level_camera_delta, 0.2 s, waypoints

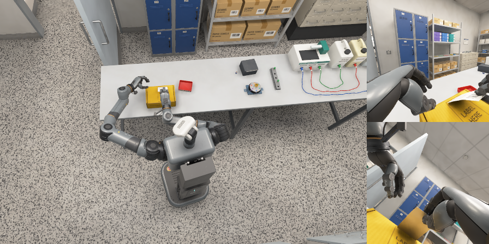R -103 1571 889, -9 50 86, -7 -87 50, 0, tips 17 40 122, 24 51 124, 6 52 124, -14 43 57. L -225 1575 949, 67 72 19, -8 32 -94, 26, tips 17 -25 124, 25 -68 124, 6 -68 124, -13 -40 67. Base. Camera 2639, 3 93 38, 100 -3 0

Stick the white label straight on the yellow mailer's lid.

R501509492t503513495i499491496m500496498r500499500 L512504502500500500499t500500500i500500500m500500500r500500500 B500500500
